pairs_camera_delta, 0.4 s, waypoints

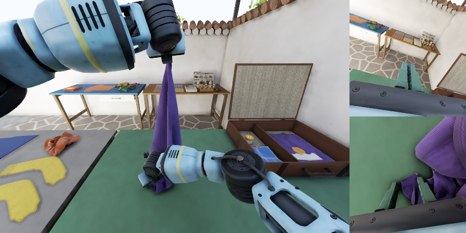R -130 334 603, -24 71 66, 72 -33 61, 44. L -27 -230 437, 0 -23 97, 99 -10 -2, 5. Base. Head 0 29. Camera 1399, 0 -88 -48

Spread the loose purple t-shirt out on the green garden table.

R: position x=+0 y=+5 z=+2 rotation rx=-0.4 ry=-0.4 rz=+0.0 grip=-10 | L: position x=+0 y=+0 z=+1 rotation rx=+0.0 ry=+0.1 rz=+0.1 grip=-2 | base forward=+0 left=+0 turn_left=+0.0
